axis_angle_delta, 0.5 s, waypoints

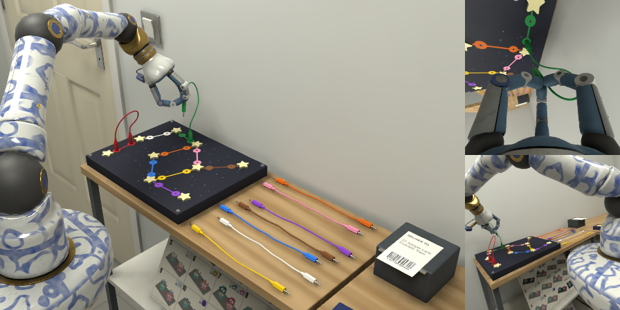R 631 227 144, 35 -48 -80, 82 -26 51, 1, tips 0 -7 130, 9 4 132, -8 3 133. Base. Camera -247 -901 788, 59 64 -50, 72 -69 -2

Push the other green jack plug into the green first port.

position: 0.5 2.3 -5.8; rotation: 0.37 -0.71 -0.60 19.8; gripper: 0.0; thumb: 0.0 0.5 -0.3; index: -1.0 -0.4 -0.8; middle: 1.1 -0.5 -0.8
base: 0.0 0.0 0.0
